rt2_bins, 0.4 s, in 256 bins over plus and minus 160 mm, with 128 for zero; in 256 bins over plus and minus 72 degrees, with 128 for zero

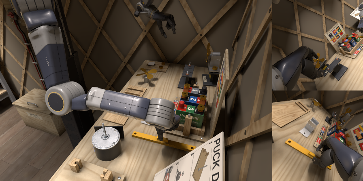R 474 -173 50, 0 0 -100, -2 100 0, 14, tips 15 27 124, 16 67 125, 7 43 74, -10 40 66, -21 39 60. L 364 346 260, 48 -21 -85, -78 35 -52, 31, tips 15 -15 125, 15 -78 125, 6 -43 74, -10 -41 66, -22 -39 59. Base. Camera 579 -625 574, -34 75 -57, 92 38 -5

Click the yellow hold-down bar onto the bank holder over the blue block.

0 128 128 111 128 128 128 218 128 128 128 128 128 128 128 128 128 128 128 128 128 128 128 128 128 128 128 128 128 174 128 128 128 128 128 128 128 128 128 128 128 128 128 128 128 128 128 128
